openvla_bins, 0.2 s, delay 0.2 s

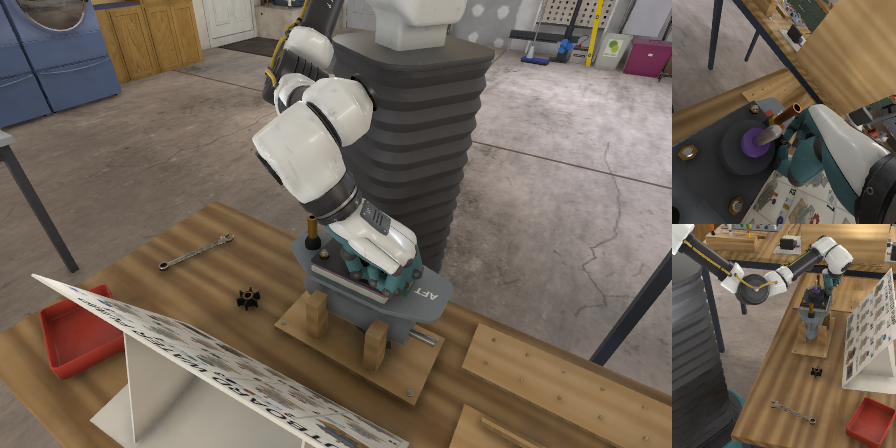R 59 83 503, -1 80 60, 97 15 -18, 1, tips 18 36 105, 18 60 107, 7 43 72, -10 40 64, -21 40 58. Base. Camera 562, 1 -79 -61

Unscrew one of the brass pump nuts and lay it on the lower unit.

128 128 128 128 103 110 0 128 120 133 127 136 132 128 128 130 128 128 130 128 128 129 128 128 128
